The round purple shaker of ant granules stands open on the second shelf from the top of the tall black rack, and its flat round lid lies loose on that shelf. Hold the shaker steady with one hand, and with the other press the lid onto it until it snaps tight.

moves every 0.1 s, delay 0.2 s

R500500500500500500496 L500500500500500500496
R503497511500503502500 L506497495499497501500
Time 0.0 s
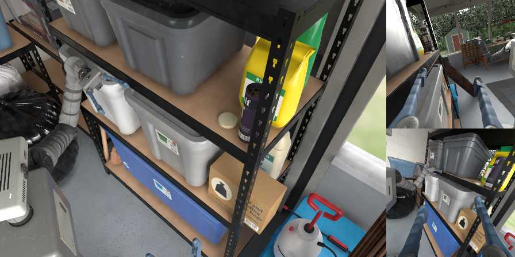C550 R486708320489507599590458513124e464781243 L425708462572507431435539435124e350778481

R509493528500508504490 L515492487497493502491
R515489546501514506500 L526488478495487504500
R519486559501518508494e521492522 L534484471494484505494
R520485565502520509500e525487526 L538482467493481505500
R521483568502521510495e529481529 L539480466492480505495
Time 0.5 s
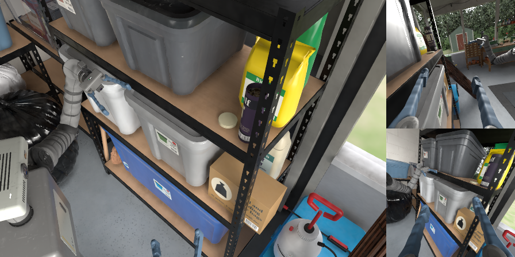C550 R489706330498507600593463505110e467780245 L430706458578507437439535429111e352778481

R521482569502521509500e532475532 L539480465492480505500e517478512
R521482569502522509494e534470537 L539480465492480505494e517468515
R521482569502522509500 L539480465492480505500e518457518
R520482569503522509494 L539480465492480504495e521446519
R520482568503522509500 L538480466492480504500e529439517
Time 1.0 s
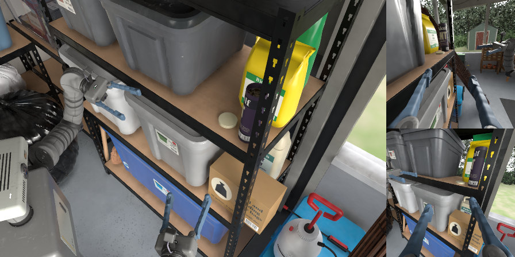C550 R498700357525508597594475478097e479772257 L446698444591510459458523412098e358771485

R520483567502521509500 L537481467492481504500e545438511
R519483564502520509495e525446552 L535481469492481504494e555438504
R517484560502519508500e520431535 L533482470493483504500
R516486557501518508494e514408513 L531483472493483504495
R516487555501517507500e506389503 L530484472494484504500
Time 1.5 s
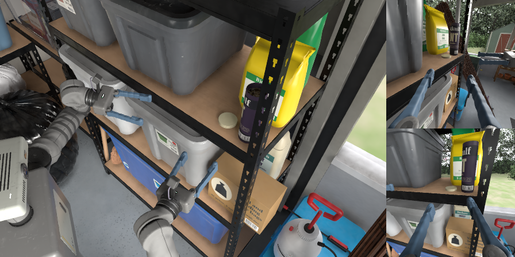C550 R506693383549511586587488452087e491755278 L461691431598514483482511402087e372748491

R519488552501517508497e496383508 L529484473494484504497e546434483
R520488547502517507500e489397519 L527485475495486503500e535433481
R518489542501515507500e485418530 L524487478495487503500e525437481
R514491531501512505500e487445528 L518491484496490502500e516452484
R508494519e491469519 L511495490
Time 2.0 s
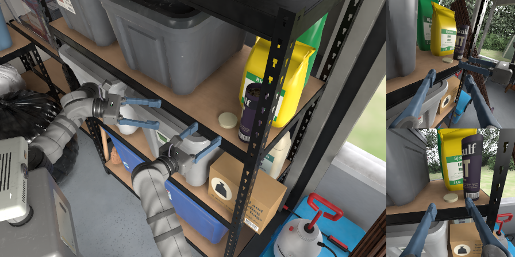C550 R512688405566515573574497433078e494715284 L473685420598519503502503400080e392722486

L505497496
R501499503
hold
hold
hold
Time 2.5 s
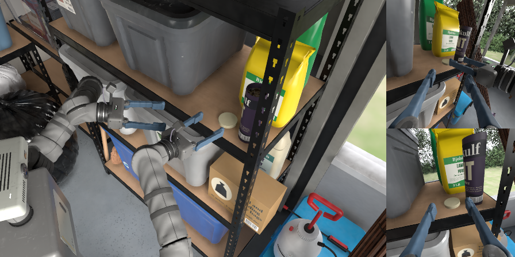C550 R515686412572517568569500427078e490701291 L476683417597520509509500400080e396710482

R512506511e501502507
R524512523e501505515
R535518534e502509523
R540521539e502511528
R535520534e501511525
R528518527e501509520
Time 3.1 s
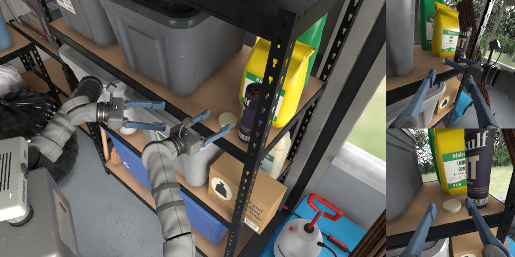C550 R522690419572518567569500427078e491702295 L476683417597520509509500400080e396710482

R517511516
hold
R503502503
R500501501500500500477
hold
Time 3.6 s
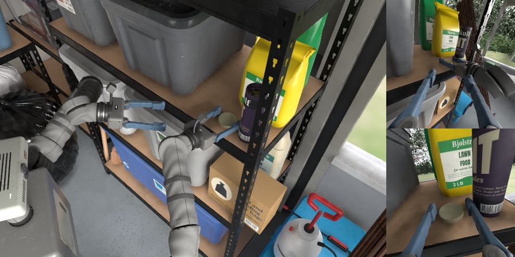C550 R531695427572518568569500427078e491705302 L476683417597520509509500400080e396710482

R500500500
hold
R500497500
R499482500
R498464499500501500500e490473503 L503500500
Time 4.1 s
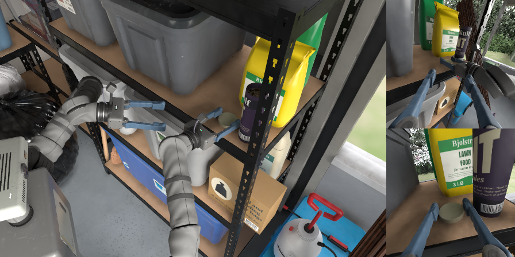C550 R531695427572518567569500427065e491706303 L476683417597520509509500400080e396710482

R496446496500504500500e483456504 L516501498e503495497
R494436494500506500500e477447506 L531503495e506490494
R492431492500508500500e470441507 L547504492e510484490
R491429491500508500500e467443510 L556504490e513479487
R490428487500509500500 L562504489e518480483
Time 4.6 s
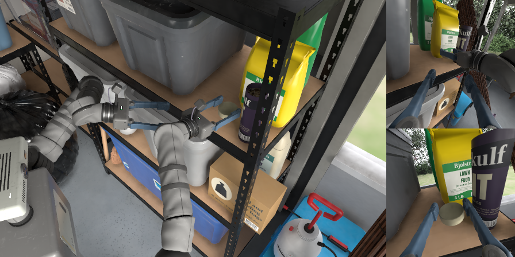C550 R530679426574518565566500425065e487695304 L482683416597521509509500400080e397709481

R490430483500509500500 L564504489e521481481
R490434473500510500500 L565505489e527489478
R490442464500510499500 L565505489e529491476
R490455452500510499500 L563505489e529493475
R491468445501509499500 L559504490
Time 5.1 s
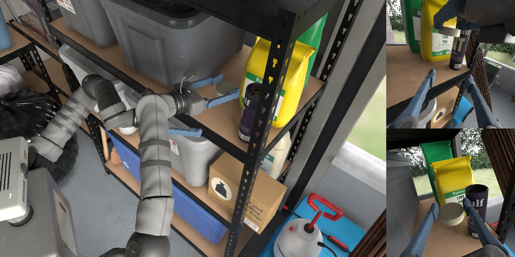C550 R526651419582518555556500417065e474675307 L507685412597521509510500400080e404702474

R493480446500507500500 L551504491
R494487453500505500500 L542503493e521499480
R496493469500504501500 L528503495
hold
L505500499500500500500
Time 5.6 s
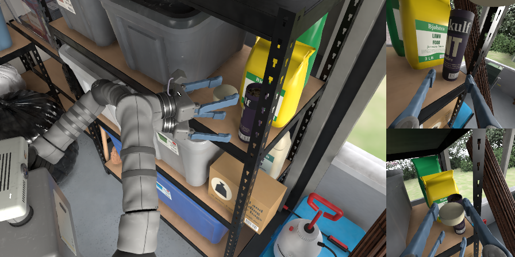C550 R523640400587517546547500412065e468666296 L528687408597521509509500400080e415701465

hold
hold
hold
hold
L514500501
L528499503
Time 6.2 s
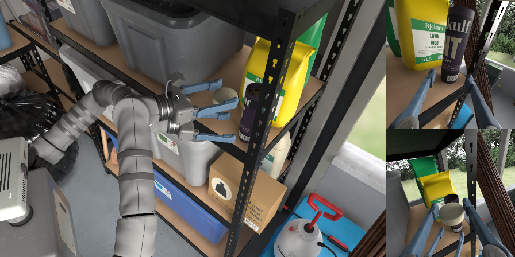C550 R523640397588517545545500411065e468666293 L530687408597521509509500400080e417700463

L538500504
L539500504
L534500503
L530500503
L521500503
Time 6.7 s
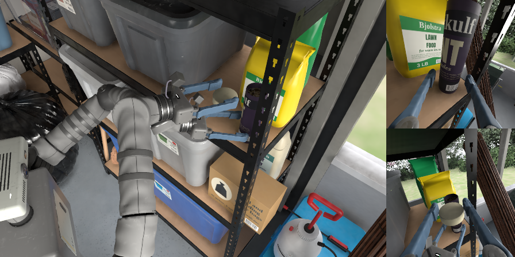C550 R523640397588517545545500411065e468665293 L541686409597521509509500400080e422701459

hold
hold
L501499500500500499476
L500500499
hold
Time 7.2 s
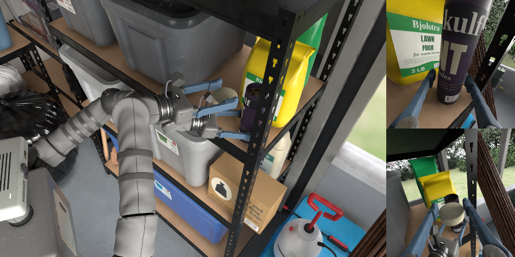C550 R523640397588517545546500411065e468666293 L548686409597521509509500400080e425703455

hold
hold
hold
L500500500500500500492
hold
hold
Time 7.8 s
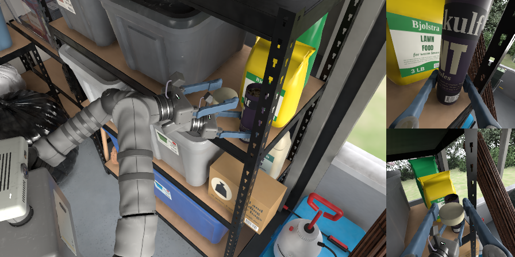C550 R523640397588517545546500411065e468666293 L548686409597520509509500400062e426703455

R516499508
R533499517
R550499526
R557499530
R553504527
R544509523
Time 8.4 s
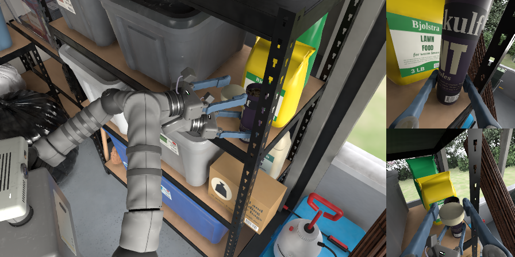C550 R530639401587518545546500411065e469667299 L548686409597520509509500400062e426703455

R528513514
R515513507500500499512
hold
R501505501
hold
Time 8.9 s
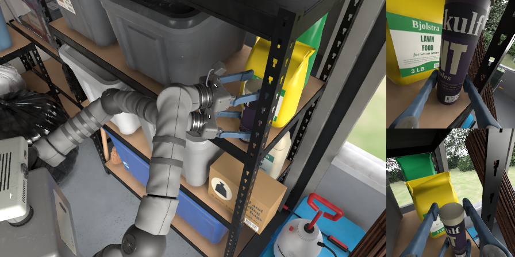C550 R546643409588518545545500411065e472673310 L548686409597520509509500400062e426703455

hold
hold
R500498500
R497490499
R495482499
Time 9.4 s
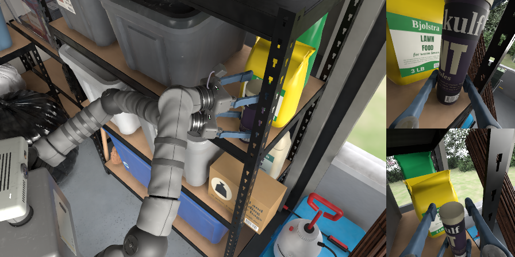C550 R547644410588518545546500411077e473674310 L548686409597521509509500400062e426703455

R494481499
R497486499
hold
hold
hold
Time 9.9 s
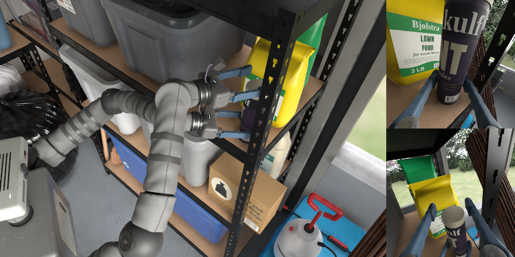C550 R545639409588518545546500411077e470672312 L548686409597521509509500400062e426703455

R499500501500500500460
R499500501500500500460
R500500500500500500460
R500500500
hold
R500500500500500500466
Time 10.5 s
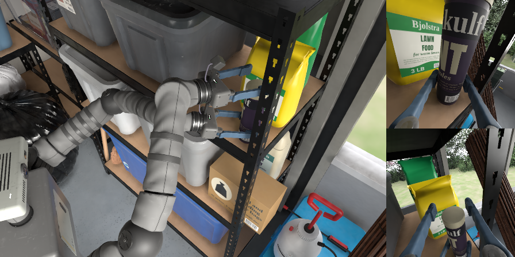C550 R545638409588518545546500411077e470671312 L548686409597521509509500400062e426703455

hold
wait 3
R500505500
R501511501
R502516502
R503517502
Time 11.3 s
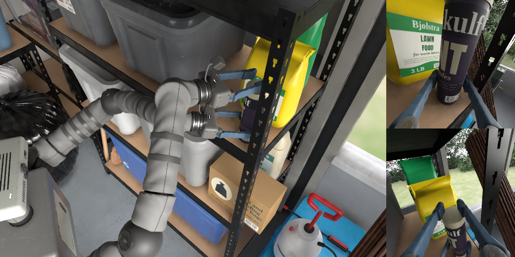C550 R545638409588518545546500411034e470671312 L548686409597521509509500400062e426703455

R503515502
R504517503
R505517503
R504515503
R503510502
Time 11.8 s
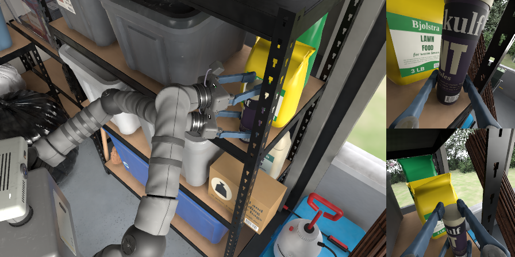C550 R545641410588515545546500411034e472673310 L548686409597520509509500400062e426703455

R501503500
R500496500
R500491499
R499489499
hold
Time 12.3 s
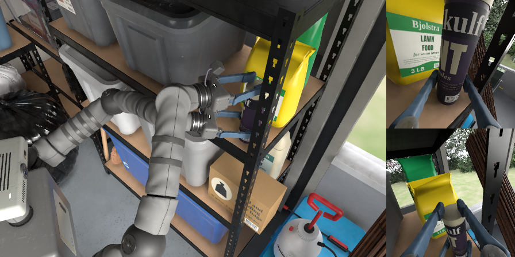C550 R545641410588517545546500411034e471673310 L548686409597520509509500400062e426703455

hold
hold
hold
R500505500
R501510500
R503516501
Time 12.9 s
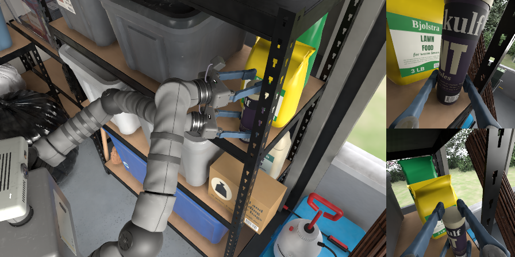C550 R545639409588518545546500411034e470671312 L548686409597520509509500400062e426703455

R504518503
R504517504
R505520504
hold
R505519504
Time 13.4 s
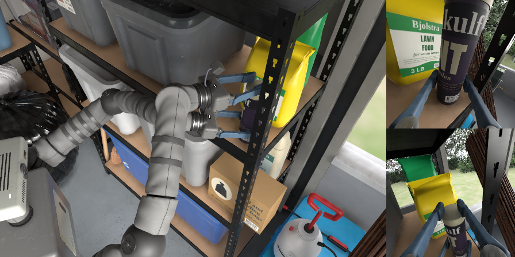C550 R545641409588516545546500411034e472673310 L548686409597520509509500400062e426703455

R504512503
R502505501
R501497500
R500491500
R499489499
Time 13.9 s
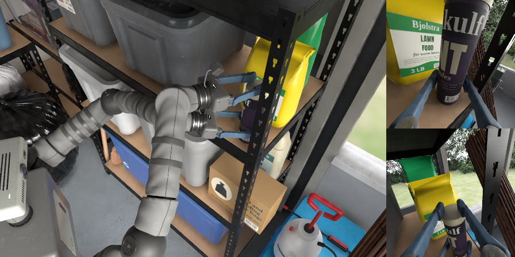C550 R545641409588515545546500411034e472673310 L548686409597520509509500400062e426703455

hold
hold
hold
hold
L500500500500500500518
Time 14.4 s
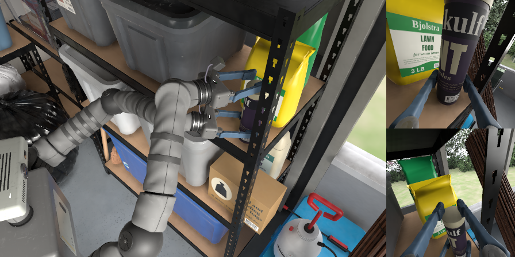C550 R545639409588518545546500411034e470671312 L548686409597520509509500400062e426703455

hold
hold
hold
hold
hold
R498500499500499500511 L497500500
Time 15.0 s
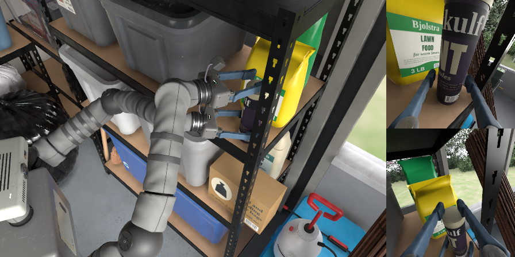C550 R545638409588518545546500411034e470671312 L548686409597520509509500400080e426703455

R487499493 L484500498e487487508
R473498486500500500526 L469499497e478481516
R458496478 L453496496
R450495474500500500539 L444493495
R449496472 L441491495500500501500
R450496473500500500509 L443490494
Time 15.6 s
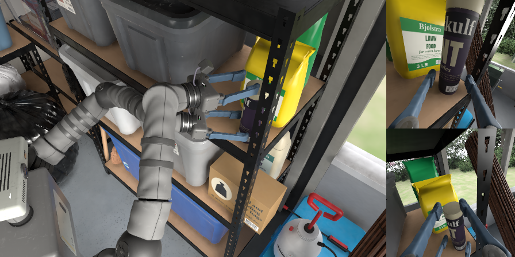C550 R536638405588517545546500411060e470669306 L538686408598520509509500400080e420699459

R455496476 L450490495
R463497481 L459492497
R477499488 L474494498
R488499493 L486497499
R496500498
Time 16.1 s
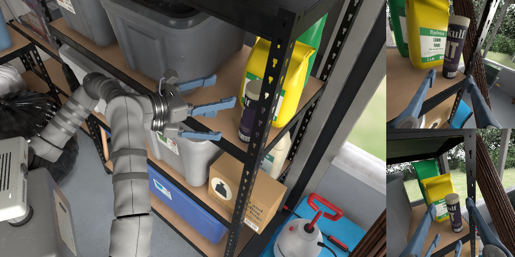C550 R518636395588516545546500411080e466664292 L518682406598520509509500400080e409693466

hold
hold
hold
R500500500
hold
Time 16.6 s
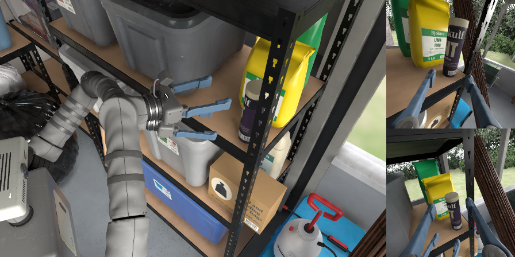C550 R516636394588517545546500411080e465663291 L515681406597521509509500400080e407692467

hold
hold
hold
hold
hold
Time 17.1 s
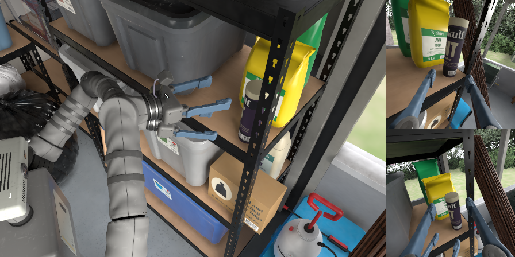C550 R516636394588517545546500411080e465663291 L515681406597521509509500400080e407692467

done
